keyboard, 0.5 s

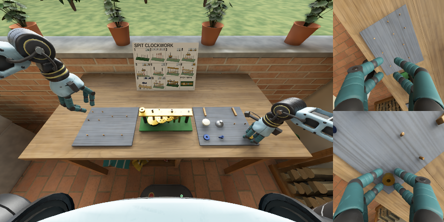R 426 523 246, 0 100 0, 70 0 71, 23, tips 19 -19 131, 19 19 131, -19 19 131, -19 -19 131. L -333 340 297, 0 100 0, 46 0 89, 21, tips 19 19 131, 19 -18 131, -19 -19 131, -19 18 131. Base. Head 0 52. Camera 550, 0 79 61, 100 0 0

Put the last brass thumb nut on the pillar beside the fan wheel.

R> x15 thumb 0 9 0 index 0 -7 0 middle 0 -7 0 ring 0 8 0
